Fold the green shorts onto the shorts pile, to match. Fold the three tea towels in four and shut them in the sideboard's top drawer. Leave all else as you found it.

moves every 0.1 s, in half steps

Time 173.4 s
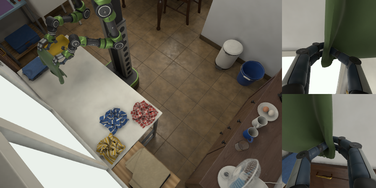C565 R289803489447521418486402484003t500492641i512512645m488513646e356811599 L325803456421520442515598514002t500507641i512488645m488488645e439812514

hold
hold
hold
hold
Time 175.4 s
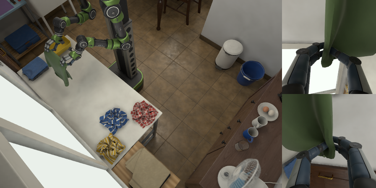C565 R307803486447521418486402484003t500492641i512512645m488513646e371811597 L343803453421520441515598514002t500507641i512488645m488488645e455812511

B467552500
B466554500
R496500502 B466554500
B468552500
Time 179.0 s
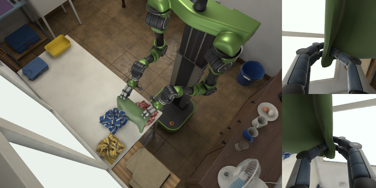C565 R461803380447521418486402484003t500492641i512512645m488513646e526811492 L496803346421520442515598514002t500507641i512488645m488488645e608812406

B500563499
B500560500
B500557500
B500554500
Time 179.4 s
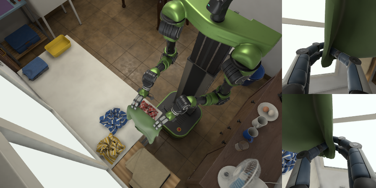C565 R479803363447521418486402484003t500492641i512512645m488513646e545811475 L515803329421520442515598514002t500507641i512488645m488488645e627812388

B500551499
B500546499
B500542500
B500537500
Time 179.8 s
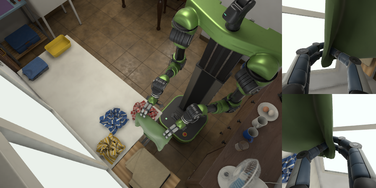C565 R494803349446521418486402484003t500492641i512512645m488513646e560811460 L529803315421520442515598514002t500507641i512488645m488488645e642812374

B500533500
B500528500
B500523500
B500517500
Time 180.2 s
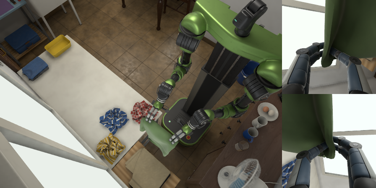C565 R502803341446521418486402484003t500492641i512512645m488513646e569811452 L538803307421520442515598514002t500507641i512488645m488488645e651812365

B500511500
B500506500
hold
hold
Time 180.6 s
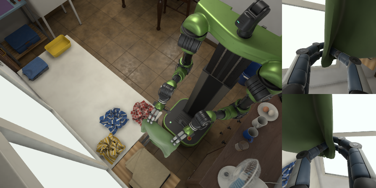C565 R503803340446521418486402484003t500492641i512512645m488513646e571811450 L539803306421520442515598514002t500507641i512488645m488488645e654812363

hold
hold
hold
hold
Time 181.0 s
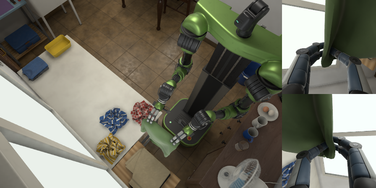C565 R503803340446521418486402484003t500492641i512512645m488513646e571811450 L539803306421520442515598514002t500507641i512488645m488488645e653812363

hold
hold
hold
hold
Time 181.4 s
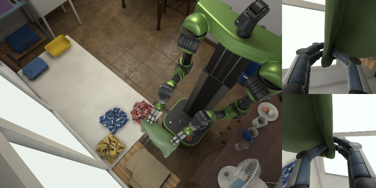C565 R503803340446521418486402484003t500492641i512512645m488513646e571811450 L539803306421520442515598514002t500507641i512488645m488488645e653812363

hold
hold
B502500500
B511503501
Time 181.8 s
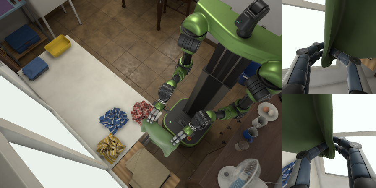C565 R503803340446521418486402484003t500492641i512512645m488513646e571811450 L539803306421520442515598513002t500507641i512488645m488488645e653812363

B524507501
B537511502
B543513502
B541513502
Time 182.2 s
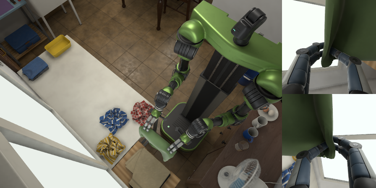C565 R496803324447521418486402484003t500492641i512512645m488513646e564811436 L532803291421520442515598514002t500507641i512488645m488488645e647812350

B532510502
B517505501
hold
hold
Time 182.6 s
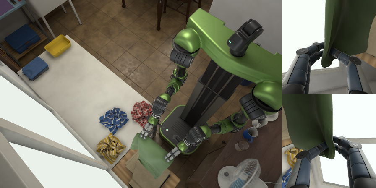C565 R493803317447521418486402484003t500492641i512512645m488513646e561811429 L529803284421520442515598514002t500507641i512488645m488488645e644812342

hold
hold
hold
hold
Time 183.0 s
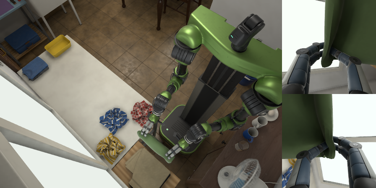C565 R493803319447521418486402484003t500492641i512512645m488513646e560811429 L529803285421520442515598514002t500507641i512488645m488488645e643812342

hold
hold
hold
hold
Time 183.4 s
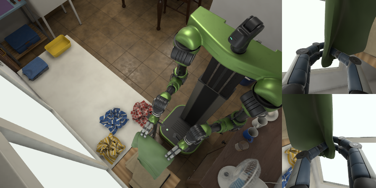C565 R493803318447521418486402484003t500492641i512512645m488513646e560811428 L529803285421520442515598514002t500507641i512488645m488488645e643812342

hold
hold
hold
hold
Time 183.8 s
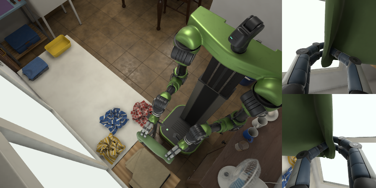C565 R493803318447521418486402484003t500492641i512512645m488513646e560811428 L529803284421520442515598514002t500507641i512488645m488488645e643812342

hold
hold
R502498497500500500500 L502498497500500500500
R499498486501500498500 L497498485501500498500
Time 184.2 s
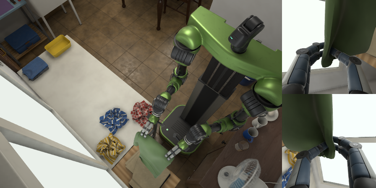C565 R493803318447521418486402484003t500492641i512512645m488513646e560811428 L529803284421520442515598514002t500507641i512488645m488488645e643812342

R494500471504500498500 L494500471504500498500
R489500459504500498500 L489502459505500496500
R485502450505500496500 L488504449505500496500
R484504444505500496500 L484504444505500496500
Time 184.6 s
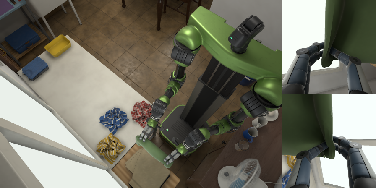C565 R491804311448524418484403482003t500492641i512512645m488513646e556812421 L527804277422523442517597516002t500507641i512488645m488488645e638813341

R482504443505500496500 L484504444506500494500
R482506443506500497500 L482506443506500494500
R481508445507500495500 L481508445506500494500
R480510447507500495500 L480510447506498494500
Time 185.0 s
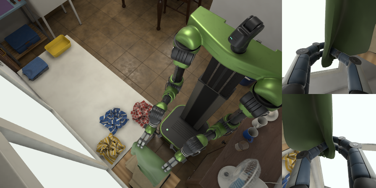C565 R488805301448528419482404478003t500492641i512512645m488513646e550813411 L524805267423528443520596520002t500507641i512488645m488488645e629813336

R479510449506500494500 L479510449506498494500
R478512450506500494500 L478512450506500494500
R475512451506500494500 L475512451506500494500
R474514453505500496500 L474514453506500494500
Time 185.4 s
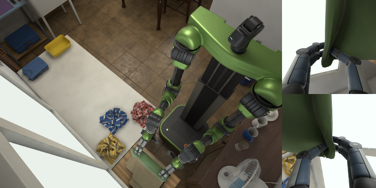C565 R484808292449533420478406475003t500492641i512512645m488513646e545812401 L519808259424533444524594523002t500507641i512488645m488488645e622812331

R473514455506500497500 L474514453506500494500
R473516455506500497500 L473514455506500494500
R470514455507500495500 L470516455506500494500
R468516456507500492500 L469516457507500492500
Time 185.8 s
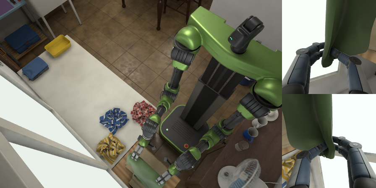C565 R479811284450537422476407471003t500492641i512512645m488513646e540810393 L514811251425537445527593526002t500508641i512488645m488488645e615810325

R465516457507500492500 L465518457507500492500
R462520457508500493500 L463520456507500492500
R460524457508500493500 L460522457507500492500t500484492
R461526459508500493500 L459524458507500492500
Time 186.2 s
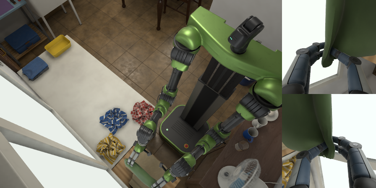C565 R472815276452543424472410467003t500492641i512512645m488512646e535807384 L508815243427543447531590530002t500508641i512488645m488488645e607807318

R463528465508500493500 L462528462507500492500
R467530469508500493500 L468530468508500493500
R473534475508500493500 L475534476508500493500
R479538481508500493500 L480538482508500491500
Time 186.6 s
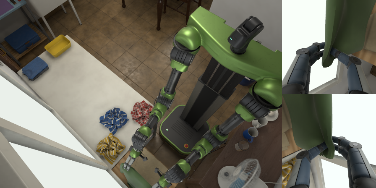C565 R466821271453549426469413462003t500492641i512512645m488512646e530803377 L502821237429549449535587534003t500508641i512488645m488488645e601804313

R485544487508500493500 L486546488508500491500
R490550490508500493500 L490552490508500491500
R496556495509500492500 L494554494509500492500
R500556500509500492500 L500554500509500492500
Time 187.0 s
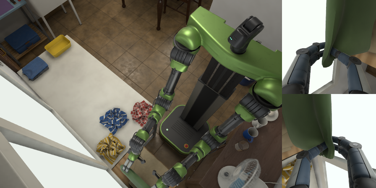C565 R464830269456555429465416458003t500491641i512512645m488512646e528801374 L500830235432555452540583538003t500508641i512488645m488488645e597801310

R508554509509500492500 L509554508509500492500
R515552518510500490500t500517492 L516552516509500489500
R523550525510500490500 L523550525509500489500
R525548528510500490500 L525546528510500490500
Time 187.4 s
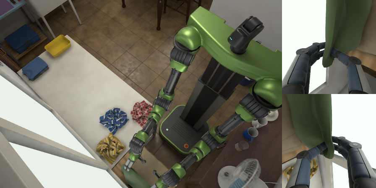C565 R467839271459561432460421453003t500491642i512512645m488512646e528801374 L502839238435561455545579543003t500508641i512488645m488488645e597801310

R527546529511500493500 L527546529509500492500
R527544529509500492500 L528544528509500492500
R526540527508500493500 L528542528508500491500
R525536526508500493500 L525536526507500492500
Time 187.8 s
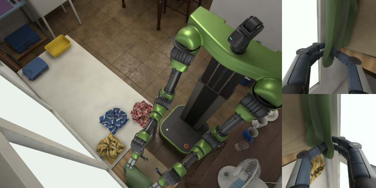C565 R471847276462566436457426449003t500491642i512512645m488512646e529802376 L507847242438567458548574547003t500508641i512488645m488488645e600803312

R521528524507500495500 L521528524506500494500
R517520519505500496500 L517520519505500496500
L511510513
R506504506 L506504506
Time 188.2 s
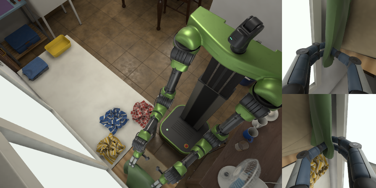C565 R473850278463569438455428447003t500491642i512511645m488512646e531803378 L509851245440569460550572548003t500508641i512488645m488488645e601804313

hold
hold
hold
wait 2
R501490503 L501490503
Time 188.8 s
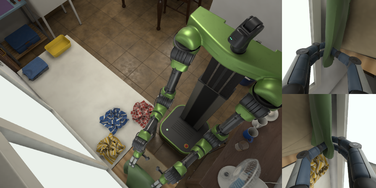C565 R473851278463569438455428447003t500491642i512511645m488512646e531803378 L509851245440569460550572549003t500508641i512488645m488488645e601804313

R499482502 L500480500
R497470498 L497470498
R494462494 L494460494
R491456492 L491456492
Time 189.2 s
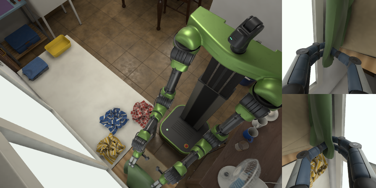C565 R473847278463569438455428447003t500491642i512511645m488512646e530803377 L509847244440569460550572548003t500508641i512488645m488488645e601804313

R488454489 L488454489498500499500
R485454487 L486456485
R484458484 L482456483
R480462479 L480460479
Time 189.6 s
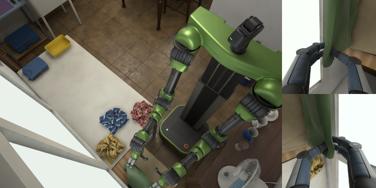C565 R470840275463569438455428447003t500491642i512511645m488512646e528801374 L506840242440569459550572548003t500508641i512488645m488488645e597801310

R476464477503500499500 L477464475501500498500
R472468472504500498500 L473468471504500498500
R470472469505500496500 L470472469505500496500
R468484468505500496500 L470484469505500496500
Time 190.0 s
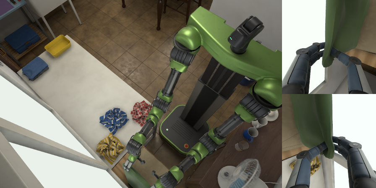C565 R466835271464571439454430446003t500491642i512511645m488512646e523796368 L501835237441570460551570549003t500508641i512488645m488489645e592797305

R470496469505500496500 L471498470505500496500
R475514474505500496500m500483492 L476516473505500496500
R481528480505500496500 L483528481505500496500
R494538494 L494538494503500495500
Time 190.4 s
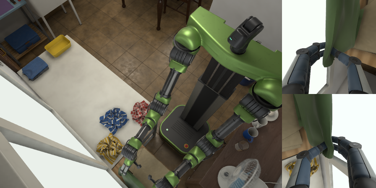C565 R461837266466573441452433444003t500491642i512511645m488512645e519790362 L497837232443573462553568551003t500508641i512488645m488489645e586791300

R506542506504500498500 L506542506502500497500
R516540516 L516542516502500497500
R522538522502500497500 L524536523
R527532529 L527532529502500497500
